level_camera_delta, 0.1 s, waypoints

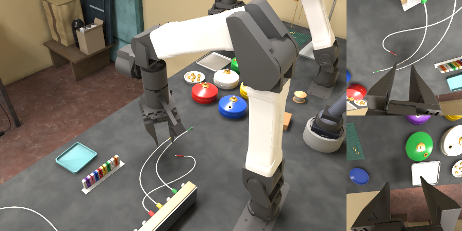R 238 506 1081, 5 100 -8, -57 -4 -82, 75. L -24 549 544, 5 100 3, -97 6 -24, 35. Camera 625, 0 65 76, 100 0 0

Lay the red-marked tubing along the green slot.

L531518467500576501484
